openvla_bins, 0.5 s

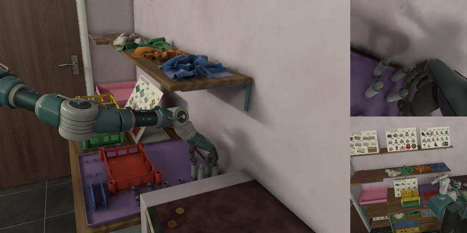R 100 172 1028, -1 92 39, 99 -4 13, 38, tips 16 20 125, 21 74 125, 4 74 125, -13 73 122, -28 77 109. Base. Camera 679, 1 -92 -38

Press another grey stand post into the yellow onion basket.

128 156 139 128 129 127 54 128 134 128 128 123 128 128 122 128 128 121 128 128 121 128 128 128 128
